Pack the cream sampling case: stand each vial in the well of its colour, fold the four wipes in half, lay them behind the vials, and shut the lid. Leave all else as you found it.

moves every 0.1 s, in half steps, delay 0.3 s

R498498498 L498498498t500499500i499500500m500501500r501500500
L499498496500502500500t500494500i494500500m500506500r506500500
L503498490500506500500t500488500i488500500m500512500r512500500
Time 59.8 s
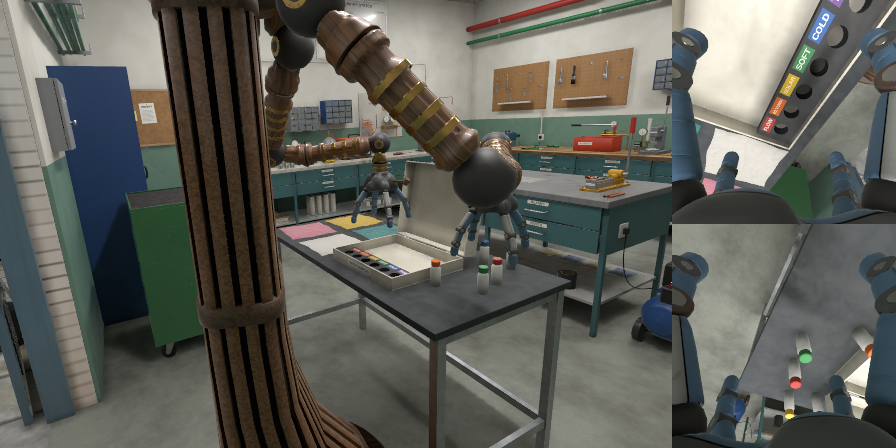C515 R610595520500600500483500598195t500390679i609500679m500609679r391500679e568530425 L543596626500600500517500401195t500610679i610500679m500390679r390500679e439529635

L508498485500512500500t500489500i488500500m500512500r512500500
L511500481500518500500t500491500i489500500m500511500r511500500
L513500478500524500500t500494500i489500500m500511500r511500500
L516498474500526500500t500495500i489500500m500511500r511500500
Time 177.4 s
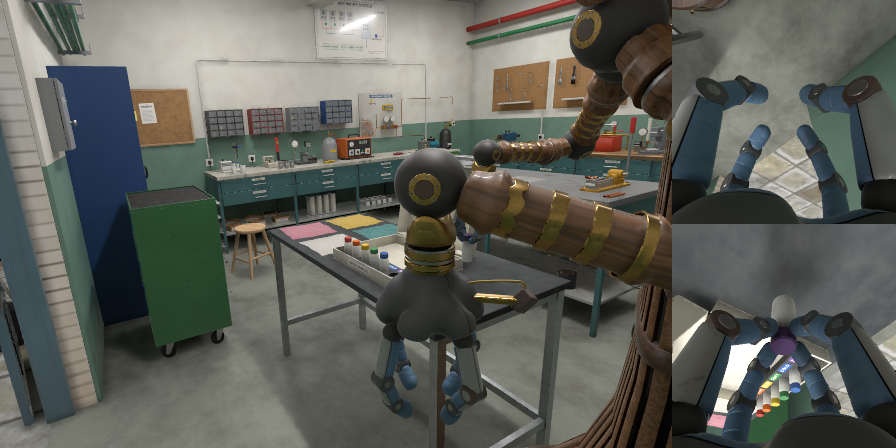C515 R607602569485599508404488475025t500477679i522500679m501522679r478500678e715534605 L530590361500600500548500412056t500537679i538500679m500462679r462500679e627544332

R404500518502526502500
R404500520502526502500i483500491m500483491r516499492
R404500522502526502500
R406500522502526502500
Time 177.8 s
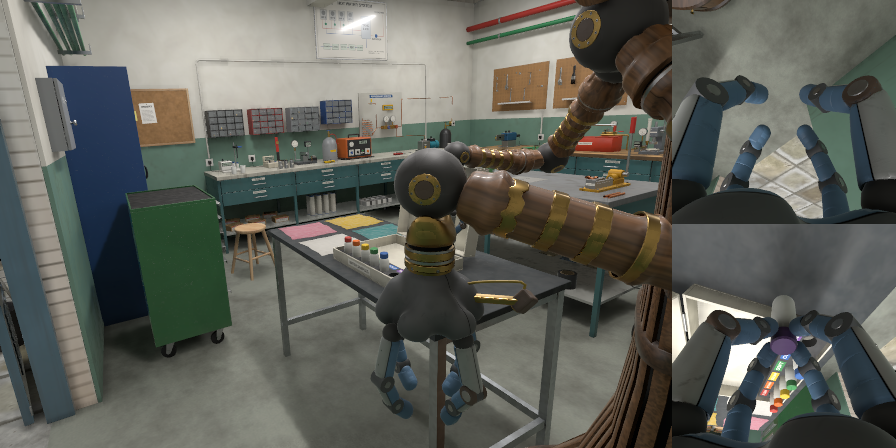C515 R585602571488599511401489496025t500477679i522500679m501522679r478500678e692544602 L530591361500600500548500412056t500537679i538500679m500462679r462500679e627544332

R405502524501526504500e411494489
R409508525501526504500e417490490
R430524532501516504500
R456538536501506504500
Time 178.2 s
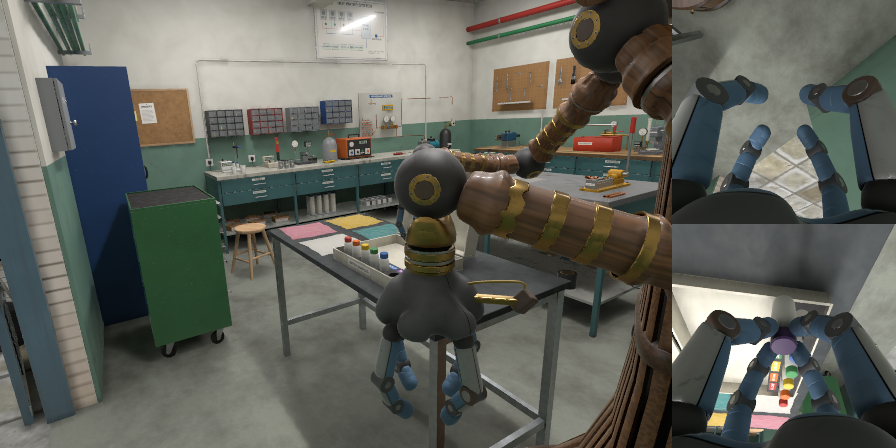C515 R563603575492599513402490517025t500477679i522500679m500522679r477500678e670547598 L530591361500600500548500412056t500537679i538500679m500462679r462500679e627544332

R480540527
R496532514
R501518506
R502504502502498502500
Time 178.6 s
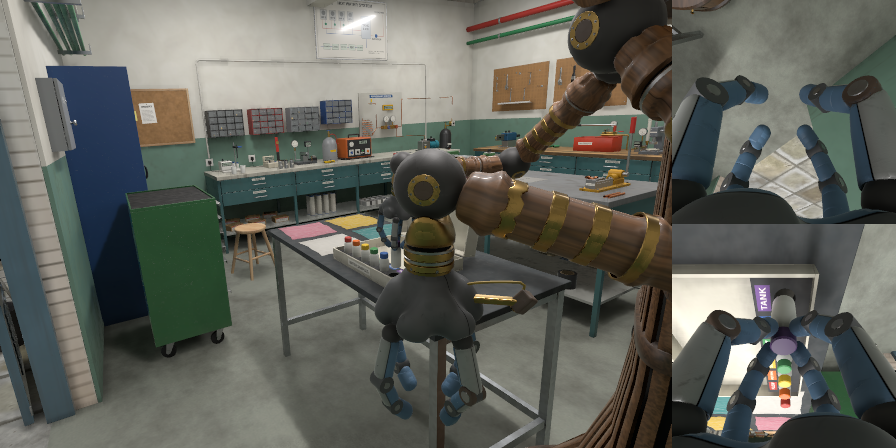C515 R550610581493599514404489527025t500477679i522500679m500522679r477500678e657546596 L530591361500600500548500412056t500537679i538500679m500462679r462500679e627544332

hold
hold
hold
hold
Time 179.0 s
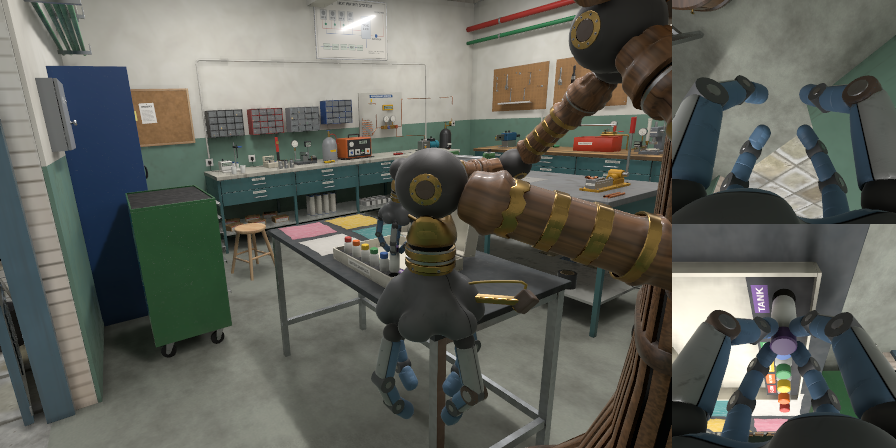C515 R549613582492599515404488527025t500477679i522500679m500522679r477500678e657547595 L530591361500600500548500412056t500537679i538500679m500462679r462500679e627544332

R506498503
R505498505
hold
hold
hold
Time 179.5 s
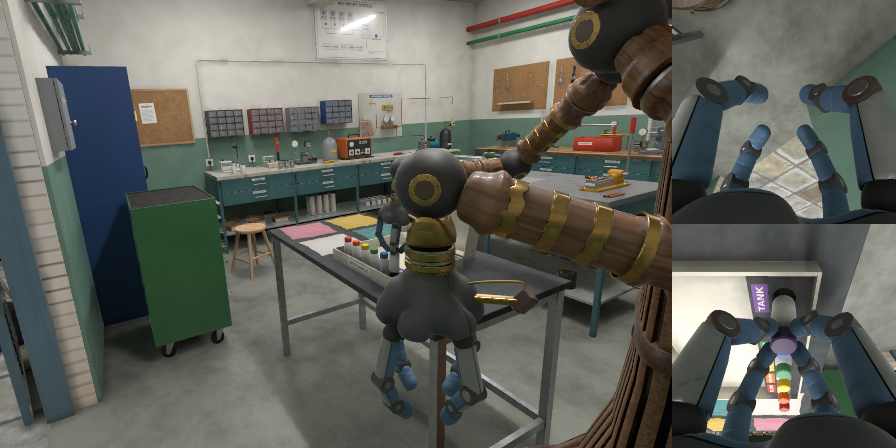C515 R549613582491599515404488526025t500477679i522500679m500522679r477500678e657547595 L530591361500600500548500412056t500537679i538500679m500462679r462500679e627544332

R502500500
R502504498
R503508496
R503508496
R502508498
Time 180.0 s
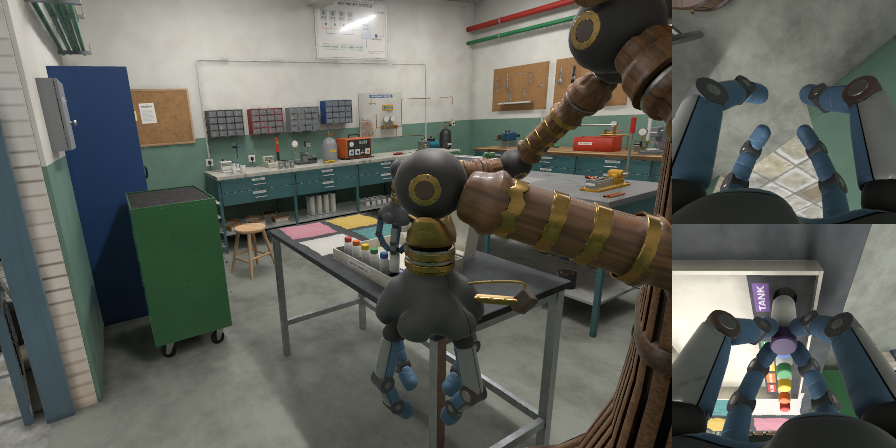C515 R549614583491599515404488526025t500477679i522500679m500522679r477500678e657547595 L530591361500600500548500412056t500537679i538500679m500462679r462500679e627544332

R502508500
R504508501
R504510501
R502510500
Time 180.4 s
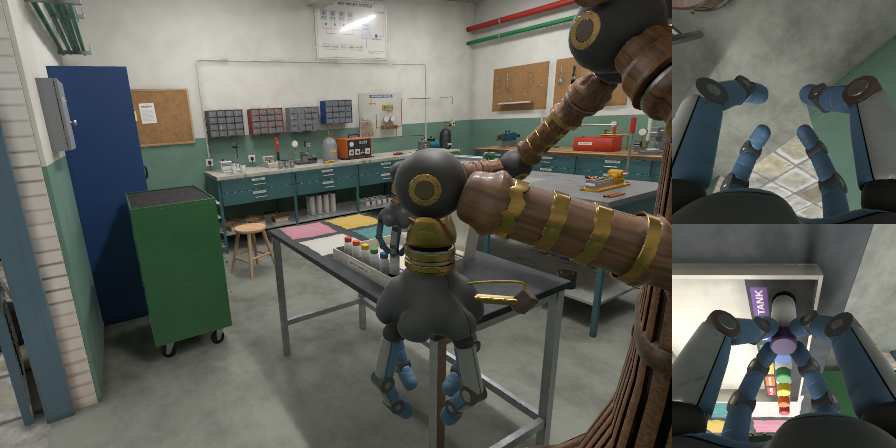C515 R549616582491599515404488526025t500477679i522500679m500522679r477500678e657548594 L530591361500600500548500412056t500537679i538500679m500462679r462500679e627544332

R502508500e496496501
R502508500
R504508501
R504510499
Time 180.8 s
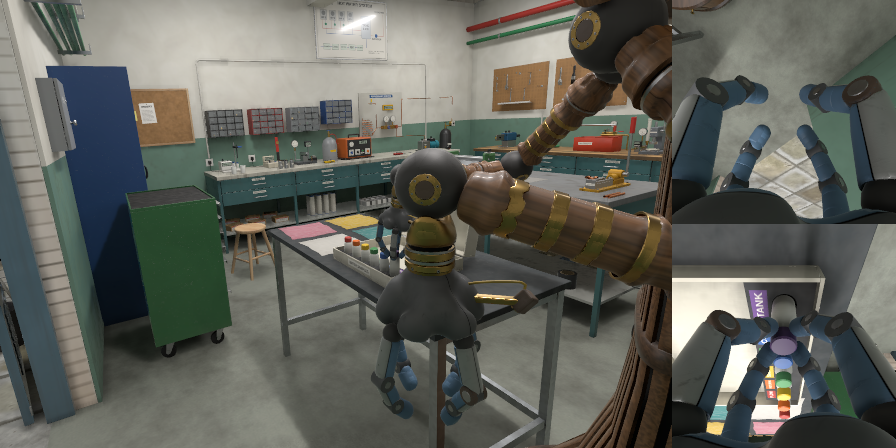C515 R549618582491599515404488526025t500477679i522500679m500522679r477500678e658549593 L530591361500600500548500412056t500537679i538500679m500462679r462500679e627544332

R502510500
R502510500
R502508500
R504508501
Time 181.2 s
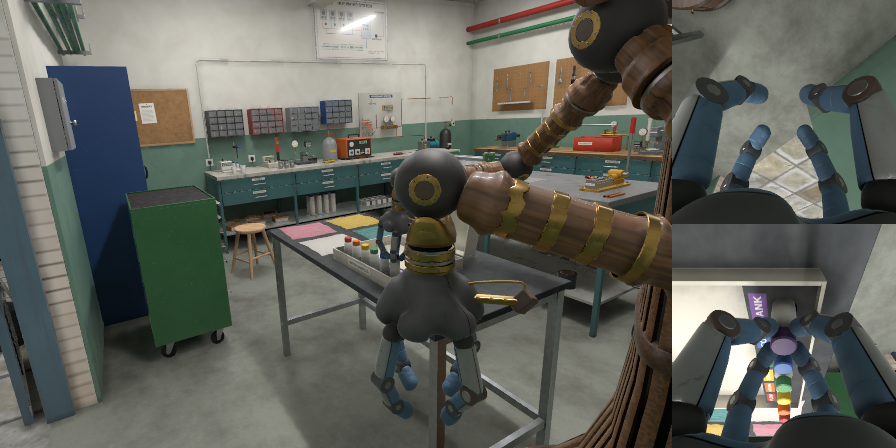C515 R549621582491599515404488526025t500477679i522500679m500522679r477500678e658549593 L530591361500600500548500412056t500537679i538500679m500462679r462500679e627544332

R504508501
R502508500
R502508500
R502508500
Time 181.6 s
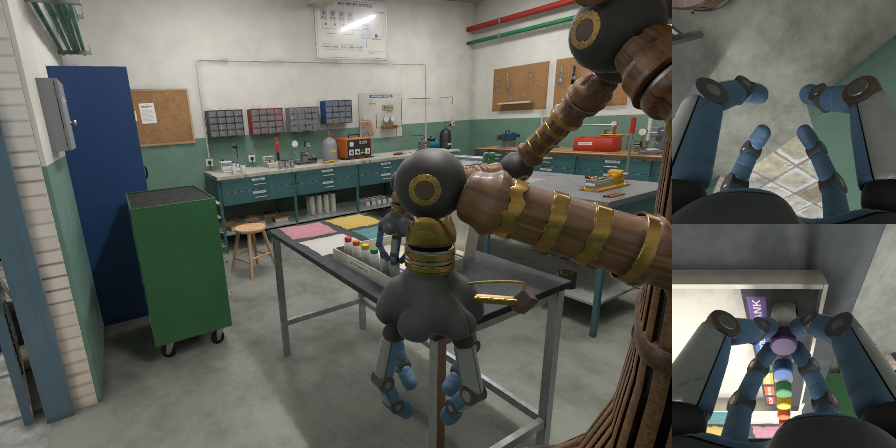C515 R549624582491599515404488526025t500477679i522500679m500522679r477500678e658550592 L530591361500600500548500412056t500537679i538500679m500462679r462500679e627544332

R502498500
hold
hold
hold
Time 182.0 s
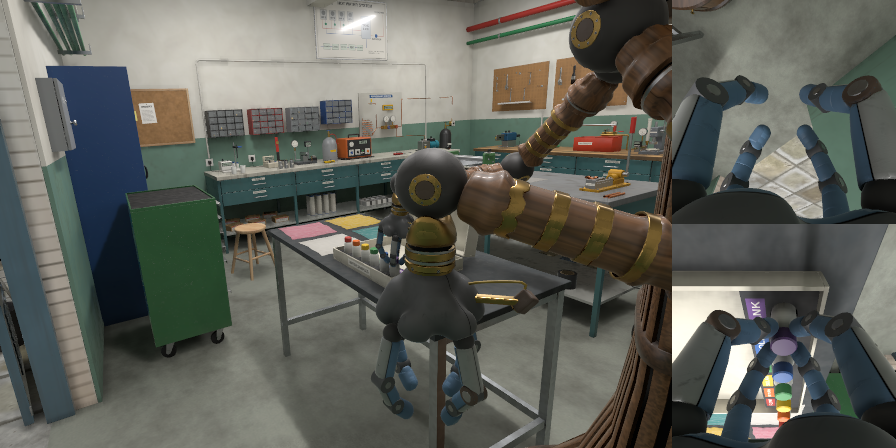C515 R549624582491598515404488526025t500478678i522500679m500522679r477500678e658550592 L530591361500600500548500412056t500537679i538500679m500462679r462500679e627544332

R504498501
hold
Rm500484492
Rt500506497i492500496m500492496r508500496
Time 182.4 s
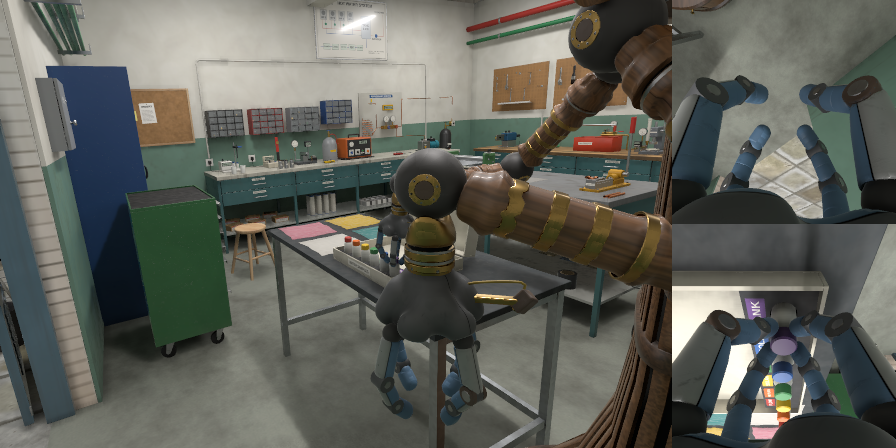C515 R549624582491599515404488526025t500477678i522500679m500522679r477500678e658550592 L530591361500600500548500412056t500537679i538500679m500462679r462500679e627544332

Rt500499500i500500501m500499500r500500501
Ri501500500m500501500r499500500
Rt500498500i502500500m500501500r498500500
Ri502500499m500502499r498500499
Rt500497499i503500499m500503499r497500499
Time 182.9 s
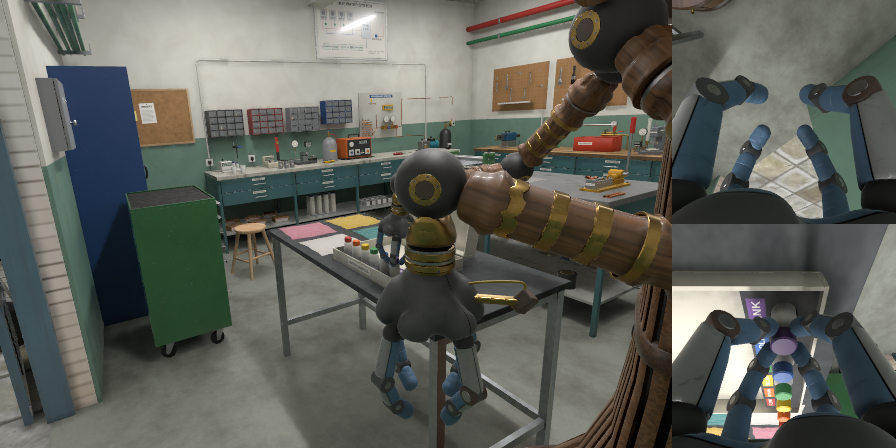C515 R549624582491599515404488526027t500476679i523500679m500523680r476500679e658550592 L530591361500600500548500412056t500537679i538500679m500462679r462500679e627544332

Rt500491500i509500500m500511499r491500500
Rt500490500i511500500m500511500r490500500
hold
hold
hold
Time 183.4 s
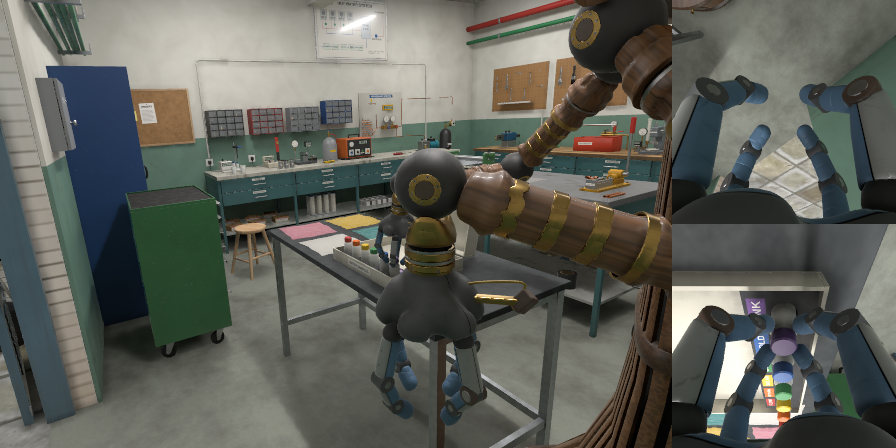C515 R549624582491599515404488526040t500470678i529500679m500529678r471500678e658550592 L530591361500600500548500412056t500537679i538500679m500462679r462500679e627544332

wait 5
R504492501
R504478501
R502458500
R502440498
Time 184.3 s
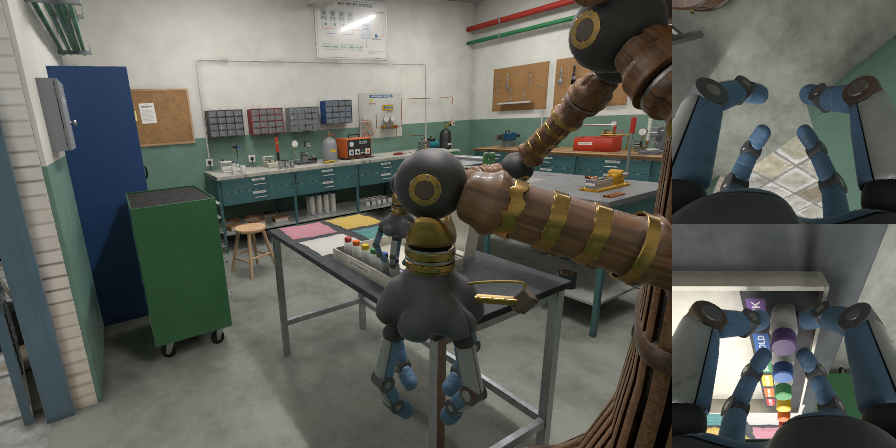C515 R549624582491599515404488526052t500465678i536500679m500536679r464500679e658550592 L530591361500600500548500412056t500537679i538500679m500462679r462500679e627544332

R505432491500496498500
R511432479498490498500e491474521
R515440468497480495500
R518454460495470493500
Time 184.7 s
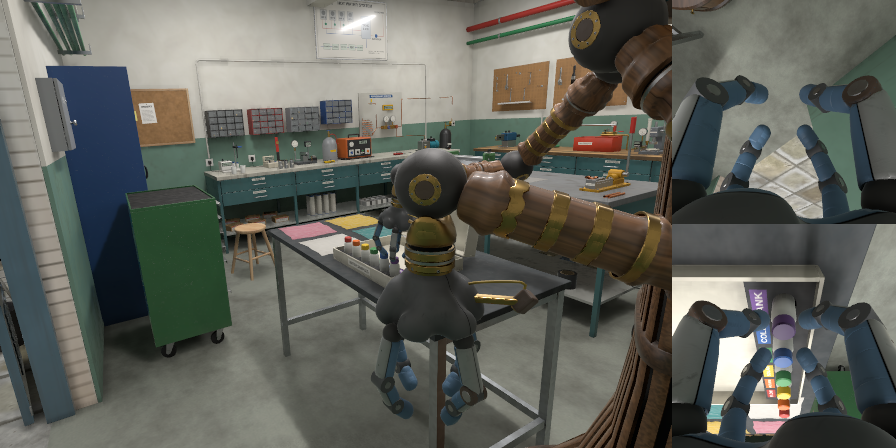C515 R549616582491598515404487526052t500464678i536500679m500536679r464500679e658548594 L530591361500600500548500412056t500537679i538500679m500462679r462500679e627544332

R521462455493466493500
R522466449493466493500
R522468449493466491500
R522468449493464491500
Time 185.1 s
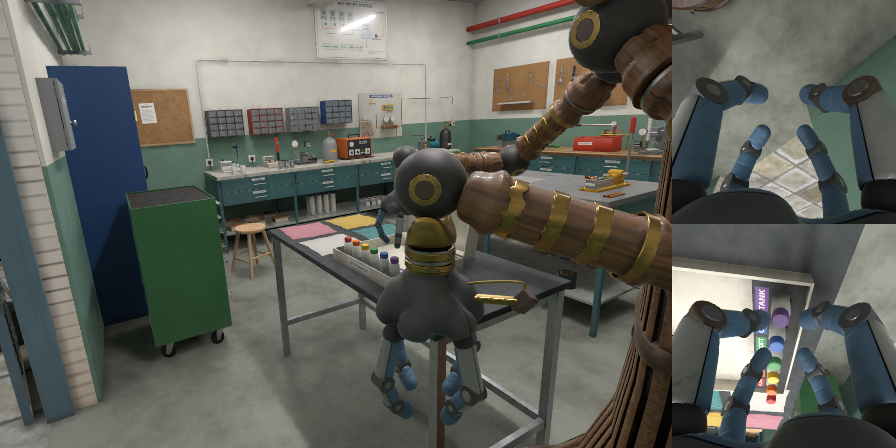C515 R552603575492599512401491512052t500464678i536500679m500536679r464500679e657543598 L530591361500600500548500412056t500537679i538500679m500462679r462500679e627544332

R526470449493464493500
R529472452493466493500e487472516
R531474456495466493500e483452530
R530480460495464493500e486454528
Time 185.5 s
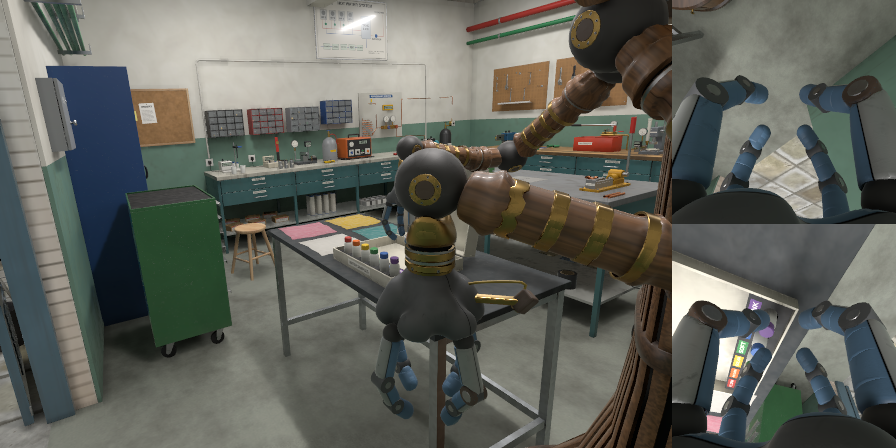C515 R556596564495600506401496486052t500464678i536500679m500536679r464500679e655540600 L530591361500600500548500412056t500537679i538500679m500462679r462500679e627544332

R529484466495464495500e491472517
R526488474496464497500e498482512
R523490479498464500500
R523492479500466500500
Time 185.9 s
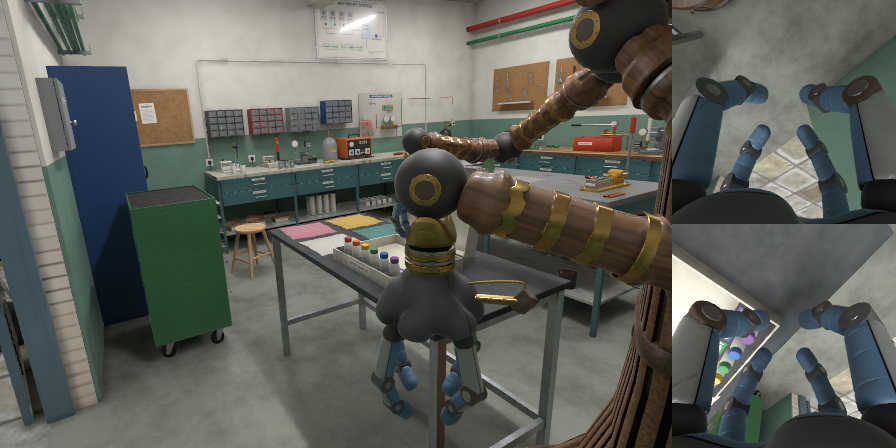C515 R562590553499600502409500460052t500464678i536500679m500536679r464500679e652532605 L530591361500600500548500412056t500537679i538500679m500462679r462500679e627544332

R525494480500466500500
R527494480500464500500
R527494480498464498500
R527494480498464498500
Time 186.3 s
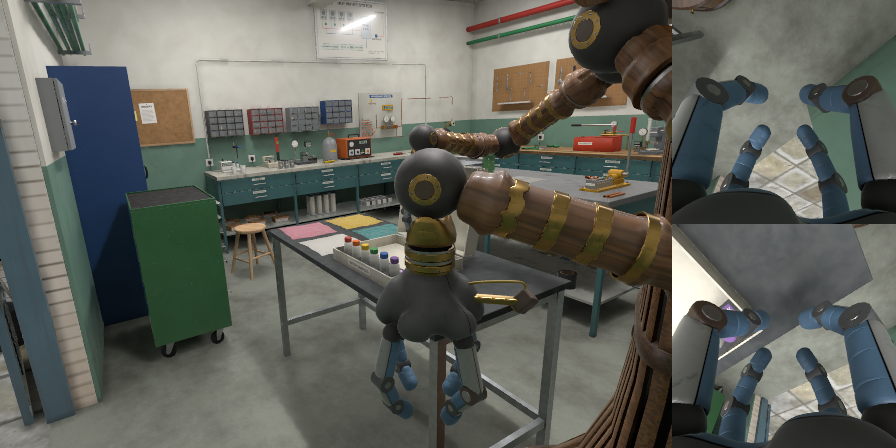C515 R568588547500600501425500434052t500464678i536500679m500536679r464500679e653528607 L530591361500600500548500412056t500537679i538500679m500462679r462500679e627544332

R529496480500464500500
R531496482500464500500
R531496482500464500500
R529496482500464500500e499480510
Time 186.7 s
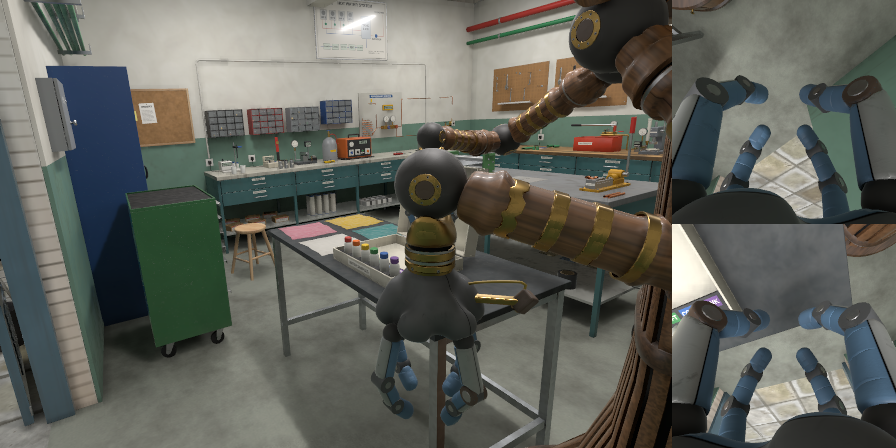C515 R573587543500600500444500417052t500464678i536500679m500536679r464500679e653526609 L530591361500600500548500412056t500537679i538500679m500462679r462500679e627544332

R529496482498464500500e499478510
R531498482498466500500
R531496480500466500500
R531496480500464500500
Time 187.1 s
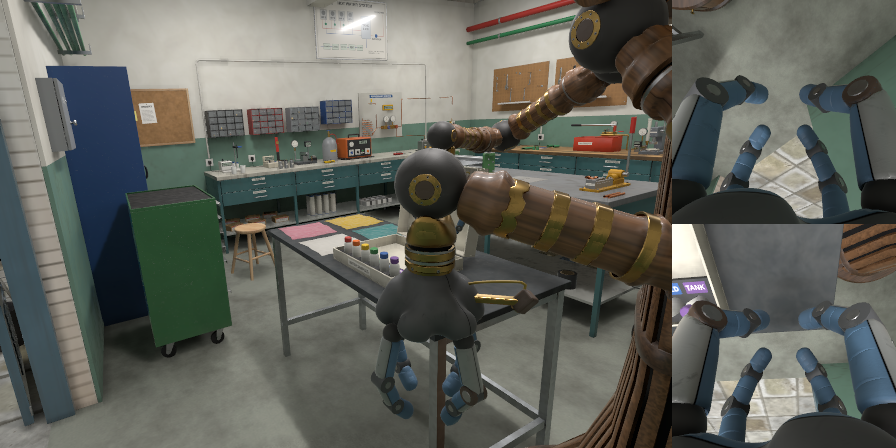C515 R579587539500600501469501405052t500464678i536500679m500536679r464500679e653523611 L530591361500600500548500412056t500537679i538500679m500462679r462500679e627544332

R529496482500466498500
R526498486500470498500
R520498489498476500500
R516498490498482500500
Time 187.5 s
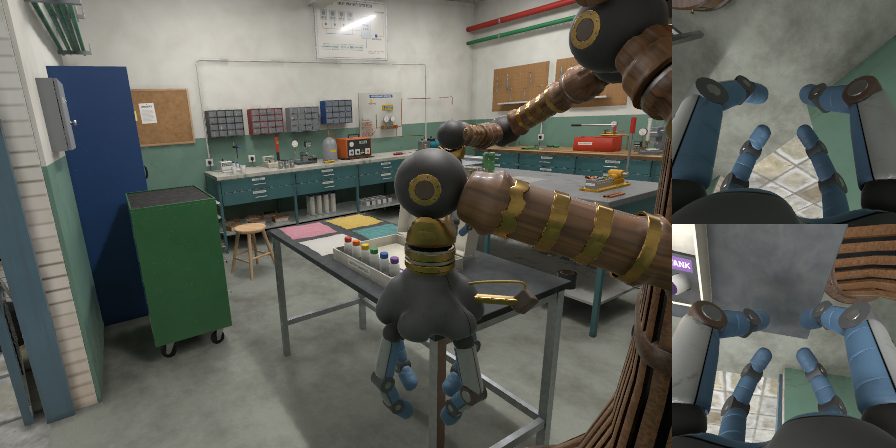C515 R585586534499600501496501400052t500464678i536500679m500536679r464500679e653519613 L530591361500600500548500412056t500537679i538500679m500462679r462500679e627544332

R511498496500490500500
hold
hold
hold
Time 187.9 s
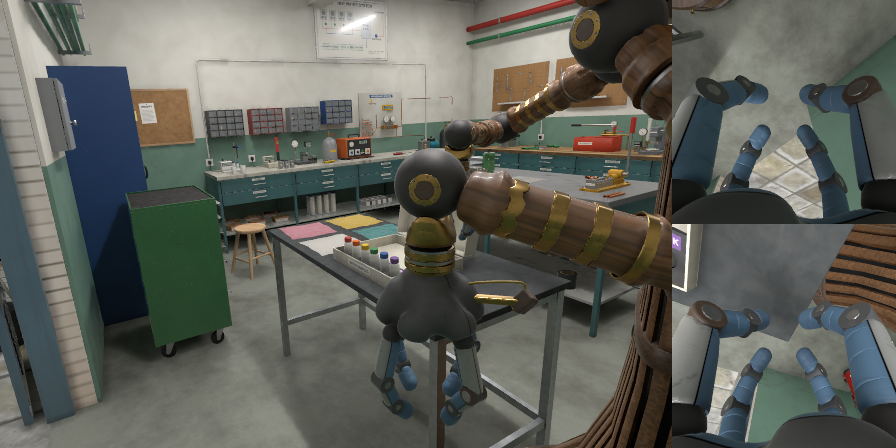C515 R589586532500600500515500401052t500464678i536500679m500536679r464500679e653516614 L530591361500600500548500412056t500537679i538500679m500462679r462500679e627544332

hold
R504500499
hold
hold
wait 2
